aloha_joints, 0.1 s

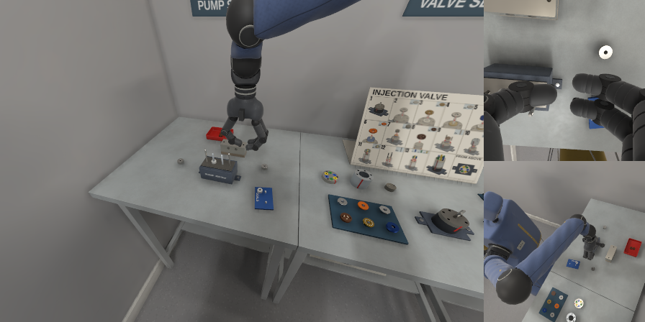R joints 134 17 -118 115 -60 32 -73, 639 20 124, 2 1 -100, -19 -98 -1, 15, tips 0 -20 158, 15 18 160, -15 18 160. Torso joints 503. Base. Head 3 40. Camera 140 1 478, 76 4 -65, 5 -100 0
[2.345, 0.298, -2.056, 2.007, -1.044, 0.551, -1.267, 0.10, 0.000, -0.020, 0.158, 0.015, 0.018, 0.160, -0.015, 0.018, 0.160, 0.503, 0.000, 0.000, 0.000, 0.053, 0.701]

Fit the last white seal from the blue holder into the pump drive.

[2.372, 0.355, -2.026, 2.115, -1.057, 0.562, -1.206, 0.10, 0.000, -0.020, 0.158, 0.015, 0.018, 0.160, -0.015, 0.018, 0.160, 0.503, 0.000, 0.000, 0.000, 0.055, 0.701]
